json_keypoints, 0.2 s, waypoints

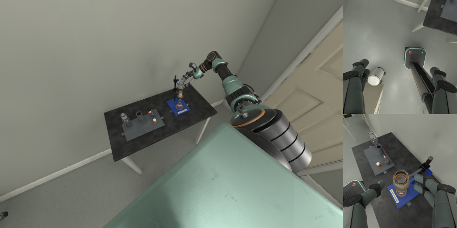R 568 -538 285, 46 50 -73, 75 -67 1, 60, tips 0 -39 145, 12 38 147, -12 38 147. L 314 325 485, 0 0 -100, 0 -100 0, 126, tips 0 75 145, 12 -74 147, -12 -74 147. Base. Camera 110 -48 799, 47 -38 -80, -63 -78 0
{"right": {"points": [513.6, -598.7, 373.3, 538.7, -511.7, 284.9, 598.2, -564.9, 285.6], "thumb": [0.0, -39.0, 145.0], "index": [11.5, 37.7, 146.5], "middle": [-11.5, 38.1, 146.8]}, "left": {"points": [313.8, 325.3, 604.6, 313.5, 252.3, 484.6, 313.6, 398.4, 484.7], "thumb": [0.0, 75.2, 145.4], "index": [11.5, -74.1, 146.5], "middle": [-11.5, -74.1, 146.5]}, "base": [0.0, 0.0, 0.000]}

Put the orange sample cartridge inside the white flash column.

{"right": {"points": [504.9, -597.7, 399.3, 522.1, -510.2, 309.3, 581.8, -565.1, 304.0], "thumb": [0.0, -39.7, 145.0], "index": [11.5, 38.5, 146.5], "middle": [-11.5, 38.9, 146.8]}, "left": {"points": [313.7, 325.4, 604.6, 313.5, 252.3, 484.6, 313.6, 398.4, 484.5]}}
